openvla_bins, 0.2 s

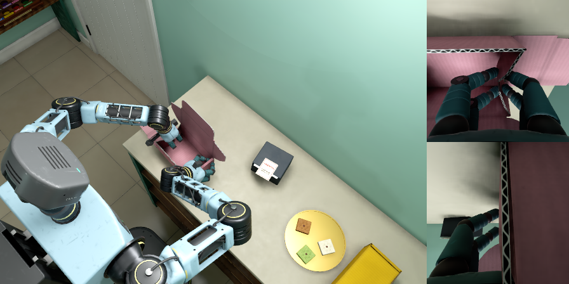R -17 96 1336, 57 -13 81, -66 -66 35, 4, tips 18 -3 128, 19 17 128, -19 16 129, -19 -3 129. L -160 -11 1390, 12 33 94, -64 -69 33, 0, tips 17 7 130, 19 -5 125, -19 0 126, -19 14 132. Base. Camera 1270, 1 -46 -89

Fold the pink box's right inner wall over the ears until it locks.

128 129 130 125 130 127 0 128 128 128 128 128 128 128 128 128 128 128 128 128 128 128 128 128 128 0 128 128 128 128 128 128 128 128 128 128 128 128 128 128 128
